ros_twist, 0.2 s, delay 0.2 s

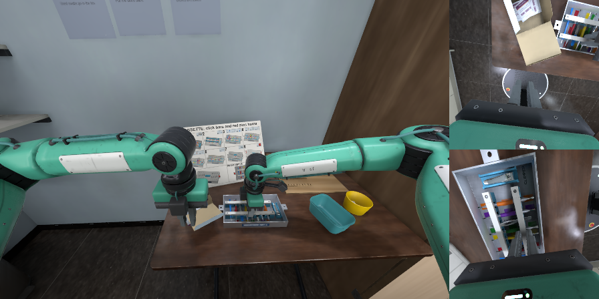R 512 -116 811, 1 1 -100, -100 2 -1, 11. L 387 80 951, 0 -1 -100, -3 -100 1, 13. Base. Camera 144 -4 1300, 86 -3 -50, -4 -100 0

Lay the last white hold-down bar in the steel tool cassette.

right_twist: {linear: {x: 0.001, y: 0.002, z: 0.024}, angular: {x: 0.00, y: 0.00, z: 0.00}}
right_gripper: {position: 0.000}
left_twist: {linear: {x: 0.002, y: 0.000, z: -0.001}, angular: {x: 0.00, y: 0.00, z: 0.00}}
left_gripper: {position: 0.013}
cmd_vel: {linear: {x: 0.000, y: 0.000}, angular: {z: 0.00}}
